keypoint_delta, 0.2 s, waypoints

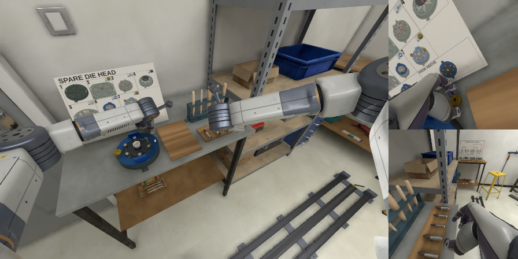R 135 412 476, -18 82 55, 95 0 30, 28, tips 15 17 124, 15 77 125, 6 44 74, -10 40 66, -21 39 59. L -225 514 542, 0 100 0, 61 0 -79, 26, tips 15 -24 125, 24 -65 126, 6 -66 125, -10 -40 66, -21 -39 59. Base. Head 0 43. Camera 1380, 0 68 73, 100 0 0

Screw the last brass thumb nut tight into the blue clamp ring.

R500500500504500501496500499t500500500i500500500m500500500r500500500l500500500 L500500500491500512510500487t501492499i500502500m500504499r500500500l500500500 B500500500 E499500
